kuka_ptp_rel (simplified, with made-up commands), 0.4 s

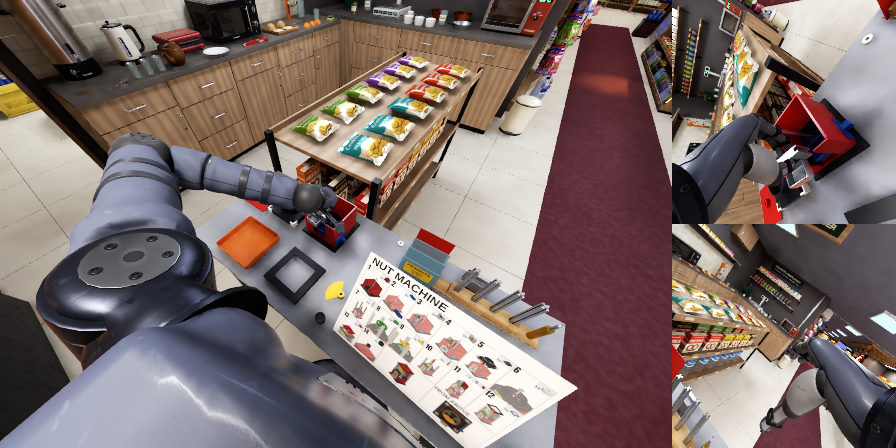R joints -2 54 41 126 85 -67 -8, 459 -370 477, 52 24 -82, 74 35 57, 96, tips 15 -12 123, 21 106 124, 4 106 125, -13 107 122, -28 104 102. L joints 68 71 -100 119 22 -65 62, 477 368 172, 2 37 -93, -100 5 0, 7, tips 15 -35 124, 24 -57 125, 6 -57 125, -10 -43 56, -22 -42 51. Torso joints 792. Base. Head 36 52. Camera 111 44 736, 50 36 -79, 58 -81 0

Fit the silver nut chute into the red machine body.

R: PTP_REL {A1 -0.03, A2 -0.02, A3 0.09, A4 0.10, A5 0.00, A6 -0.05, A7 0.06}
L: PTP_REL {A1 -0.11, A2 -0.98, A3 -0.01, A4 -0.66, A5 -0.28, A6 -1.39, A7 0.09}
L: GRIP(0.0)
